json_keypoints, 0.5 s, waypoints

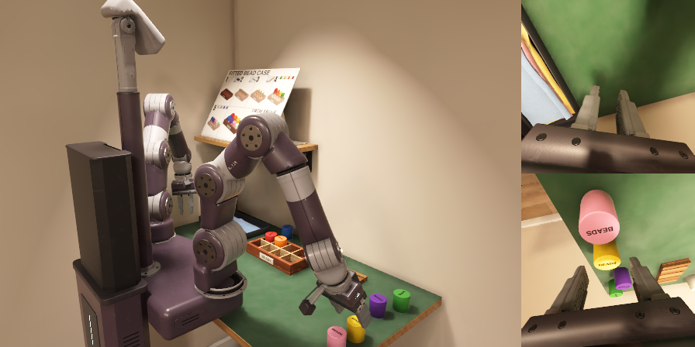R 262 -437 74, 52 1 -85, 0 100 1, 62. L 287 392 101, 3 -3 -100, -86 51 -4, 27. Base. Camera -412 -913 613, 62 75 -24, 77 -64 0
{"right": {"points": [199.7, -437.9, 176.6, 262.3, -477.8, 73.8, 262.4, -396.0, 74.7]}, "left": {"points": [283.1, 395.4, 221.4, 266.2, 404.1, 100.6, 306.9, 380.1, 102.4]}, "base": [0.0, 0.0, 0.000]}

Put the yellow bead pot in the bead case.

{"right": {"points": [208.2, -438.5, 149.9, 270.8, -478.5, 47.2, 270.9, -396.6, 48.0]}, "left": {"points": [283.6, 395.4, 222.4, 266.6, 404.3, 101.6, 307.2, 380.3, 103.4]}}
